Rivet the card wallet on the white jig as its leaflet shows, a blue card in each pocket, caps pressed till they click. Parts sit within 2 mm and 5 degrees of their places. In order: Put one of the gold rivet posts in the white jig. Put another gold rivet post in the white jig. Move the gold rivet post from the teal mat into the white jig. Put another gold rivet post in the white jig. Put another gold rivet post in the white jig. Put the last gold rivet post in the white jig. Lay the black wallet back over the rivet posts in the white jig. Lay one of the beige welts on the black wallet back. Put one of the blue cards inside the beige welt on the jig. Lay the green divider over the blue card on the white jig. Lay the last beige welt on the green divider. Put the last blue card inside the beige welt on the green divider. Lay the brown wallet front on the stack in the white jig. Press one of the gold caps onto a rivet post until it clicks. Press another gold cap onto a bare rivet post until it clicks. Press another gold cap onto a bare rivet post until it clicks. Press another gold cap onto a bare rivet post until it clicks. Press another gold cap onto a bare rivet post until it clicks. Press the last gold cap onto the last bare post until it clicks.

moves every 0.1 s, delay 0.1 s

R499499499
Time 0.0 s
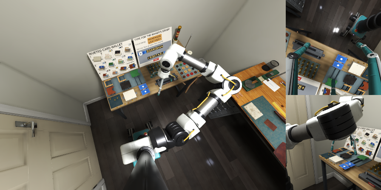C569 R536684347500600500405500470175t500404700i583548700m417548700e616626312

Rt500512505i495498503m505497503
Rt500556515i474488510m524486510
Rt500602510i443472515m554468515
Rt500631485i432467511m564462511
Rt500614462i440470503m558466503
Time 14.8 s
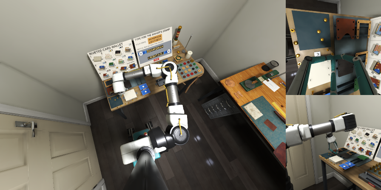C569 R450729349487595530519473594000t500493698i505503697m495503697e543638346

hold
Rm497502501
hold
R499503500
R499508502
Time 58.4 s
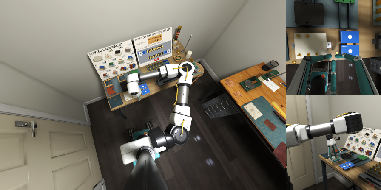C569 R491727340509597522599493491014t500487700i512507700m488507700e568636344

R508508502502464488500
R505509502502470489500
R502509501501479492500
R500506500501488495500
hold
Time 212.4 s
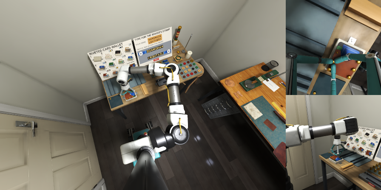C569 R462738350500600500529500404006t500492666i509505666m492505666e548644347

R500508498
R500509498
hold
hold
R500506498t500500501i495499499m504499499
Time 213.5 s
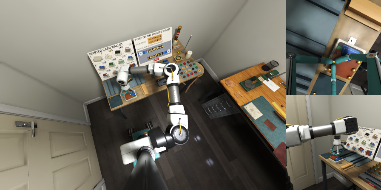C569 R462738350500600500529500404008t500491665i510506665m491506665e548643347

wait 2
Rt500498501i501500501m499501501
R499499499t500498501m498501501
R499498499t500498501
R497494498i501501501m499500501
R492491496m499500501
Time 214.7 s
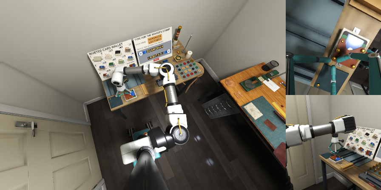C569 R453735346500600500529500404018t500485667i513508667m486508667e537642346

R440499475
R446499477
R453500480
R463505484
R474510488
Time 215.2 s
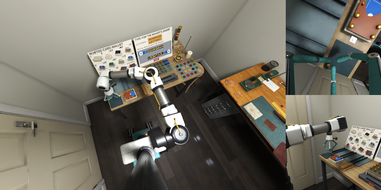C569 R429735337500600500530500405018t500485667i513508667m486508667e514645341

R485513493
R493511497
R498507499500499500500
hold
hold
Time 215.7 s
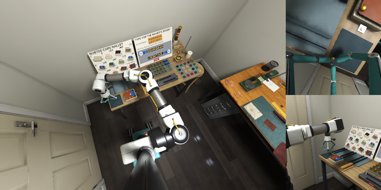C569 R420740334500600500530500405018t500485667i513508667m486508667e507648338

hold
R500505499
R500511500
R499514500
R499512500
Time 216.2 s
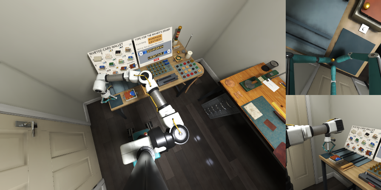C569 R420742334500600500531500405018t500485667i513508667m486508667e507650338

R499507499
hold
Rt500499501
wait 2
Rt500504501i496498501m504498501
Rm504498500
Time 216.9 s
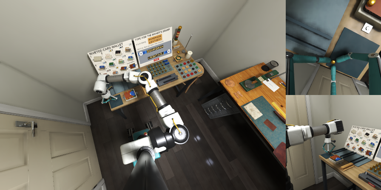C569 R420745334500600500531500405018t500485667i513508667m486508667e507651338

Rt500505500i496497500m504498500
Rt500505500i495497500m505497500
Rt500505500
Rt500501500i498499499m501499499
Rt500503497i496497496m504498496
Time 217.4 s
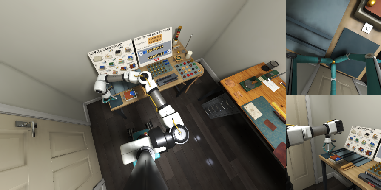C569 R420745334500600500531500405008t500490668i509505669m491505669e507651338

Ri495497496
hold
Rt500502499
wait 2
R500493498
R501485499
R506474502
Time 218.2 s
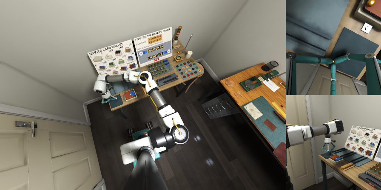C569 R420744334500600500531500405006t500491666i508504667m491505666e507651338

R515468505m504499499e518480507
R532475512e531480512
R547486518e545485516
R557496522m504499498e554492517
R561499523e559498516
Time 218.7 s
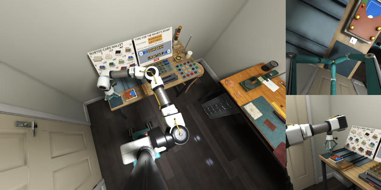C569 R430735338500600500531500405006t500491666i508504667m491505667e517643342

R560499522e559498512
R558499521t500501500
R553498519
R547499517
R539500514
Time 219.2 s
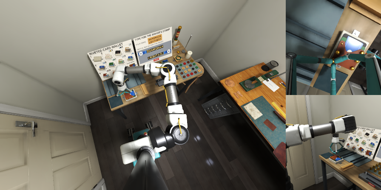C569 R457735348499600500531500405006t500491666i508504667m491505667e542642347

R531500511
R521501507
R513502504i496499497
hold
hold
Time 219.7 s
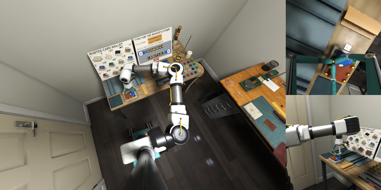C569 R468736353500600500531500405006t500491666i508504667m491505667e554642347

hold
R500499499
R501500499
R501501499
R501502499
R500502499
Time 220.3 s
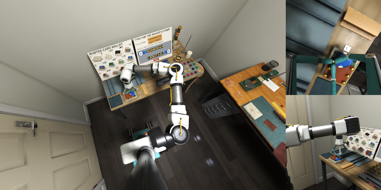C569 R469736353500600500531500405006t500491666i508505667m491505667e555642347

R499503499
R499503499m505499497
R499503499
R500502499
R500502499m504499498
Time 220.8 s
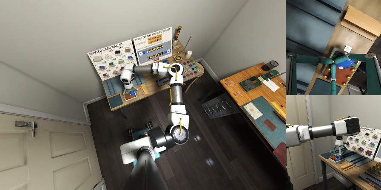C569 R469737353500600500531500405006t500491666i508505666m492505666e555643347

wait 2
R500503499
R500505499
R500506499
R500507499
R500508499
R500509499
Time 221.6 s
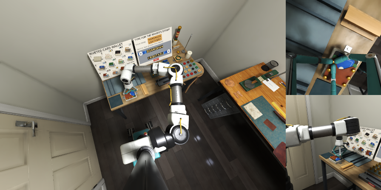C569 R469738354500600500531500405006t500491665i508505665m492505665e555644347

hold
hold
R500505499t500500501i498499500m502499500
R500503498t500500501i499500500m500500501
R500501498t500499500i501500500m499500500
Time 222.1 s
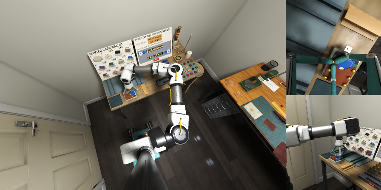C569 R469738354500600500531500405006t500491665i508505665m492505665e555644348

R500499498t500498500i502501500m498501500
Rt500497500
R500498498t500497501i502501501m498502501
Rt500497501i501501500m499501500
hold
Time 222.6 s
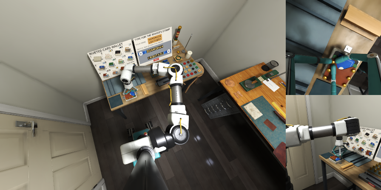C569 R469738353500600500531500405012t500488665i510506665m489507665e555644347

hold
Rt500499501i502501501m499500501
Rt500498502i502501502m498501502
R500498499t500500502i500499502m500499502
R500494498500502500500t500503501i497498501m502498501
R501489497500504500500t500501500i499499500m501499500
R503490493500510500500t500506496i493496496m507496496
R506494490500516500500t500501500i499499500m501500500
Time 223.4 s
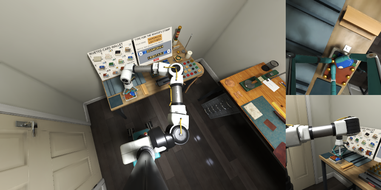C569 R469737353500600500530500405012t500488667i511506667m489506667e556643347

R507498487500520500500t500505498i495497498m505497498
R508499486500521500500t500499503i502501503m498501503e507496499
R508500486500521500500e508496499
R507500487500520500500t500498502e507497499
R505503490500515500500t500499500
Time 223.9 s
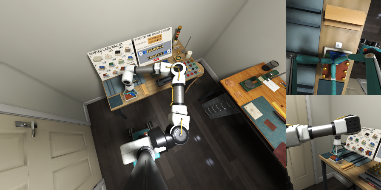C569 R473735347500600500502500400006t500490667i508505667m492505667e559640346

R503505493500509499500
R501505497
hold
R499500499500500500500
hold
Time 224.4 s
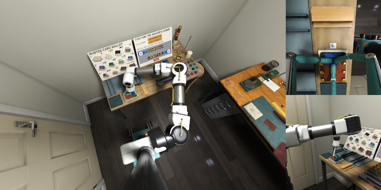C569 R474737345500600500487500401008t500489668i509505668m491505667e560640346

hold
R499500498499500504500
R498501498497500506500
R499503498497500507500
R499503499498500505500
R499503499499500503500
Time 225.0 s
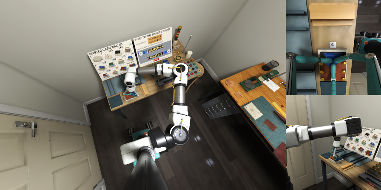C569 R473737345495600497487497401008t500489668i509505668m491505667e563642345

hold
hold
hold
R500499500
R500499501
hold
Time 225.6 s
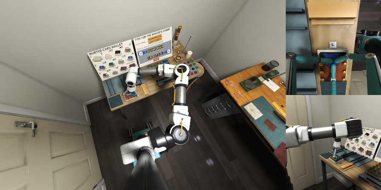C569 R473738345492600496487495401008t500490667i509505668m491505667e565643345

Rt500499501
hold
R499497499
R499495499
R499493499
R500494498
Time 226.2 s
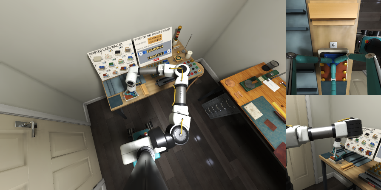C569 R473738345492600496487495401008t500489668i509505668m491505667e565643345

R500496498
hold
Rt500500499
hold
R499497499t500498500i502501500m498502500
R499489499t500492500i507504500m493504500
R499478499t500487500i512507500m488507500
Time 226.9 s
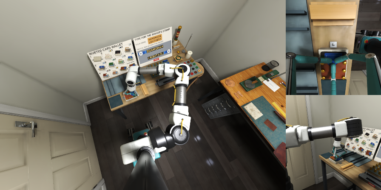C569 R473736345492600496487495401009t500489667i509505668m491505668e565643345

R499465498501500499500t500484500i515509500m485508500
R499456498502500497500t500484513i515509513m485509513
R499453498502500495500t500483528i515509528m485509528
R498455498502499495500t500482528i513507528m487508528e492472496
R498461499502500495500t500489515i508505515m492505515
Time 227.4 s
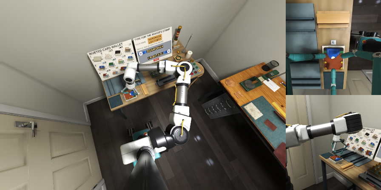C569 R473722345494600498487497401060t500464683i532518683m469518682e565635344

R499468499501500496500t500489506i510506506m490506506
R499478498t500493502
R499485499
R499491499500500499500
hold
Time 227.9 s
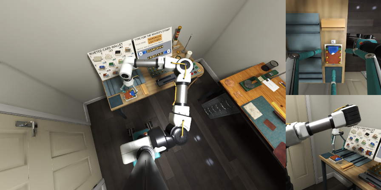C569 R473710346499600499488499401094t500446700i546527700m454527700e562628343

hold
hold
hold
hold
hold
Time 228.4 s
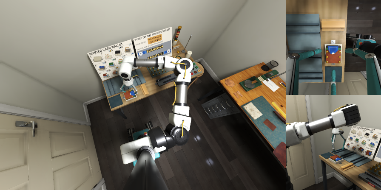C569 R473709346500600499488499401095t500446700i546527700m454527700e561627343

hold
hold
hold
hold
hold
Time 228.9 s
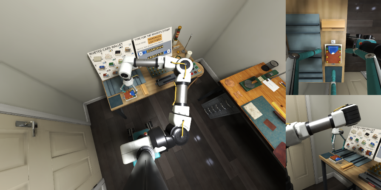C569 R473709346500600499488499401095t500446700i546527700m454527700e561627343

done
